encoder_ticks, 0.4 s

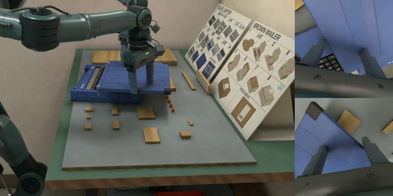R joints 83 10 -85 62 -98 83 -97, 570 -14 109, 7 10 -99, -51 -85 -12, 71. L joints 101 44 -113 88 -73 75 8, 499 237 108, -8 -10 -99, -50 -86 13, 71. Torso joints 417. Base. Camera 680 -1107 506, -8 93 -37, 99 10 3
2992,2157,1083,2758,937,2996,947,71,3197,2552,760,3047,1212,2899,2142,71,417,0,0,2048

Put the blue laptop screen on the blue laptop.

2990,2154,1085,2791,937,2992,986,70,3204,2583,760,3086,1206,2892,2142,70,417,0,0,2048
